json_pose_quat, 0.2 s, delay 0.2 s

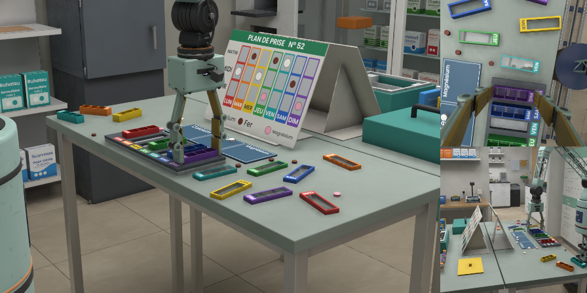R 670 168 43, 0 0 -100, -100 1 0, 105. Base. Camera -242 -1112 546, 58 76 -30, 79 -61 -1
{"arm": {"position": [0.670, 0.168, 0.043], "rotation": [0.000, -0.705, 0.709, -0.001], "gripper": 0.105}, "base": [0.000, 0.000, 0.000]}

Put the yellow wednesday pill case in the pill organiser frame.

{"arm": {"rotation": [0.001, -0.705, 0.709, -0.001], "gripper": 0.118}}
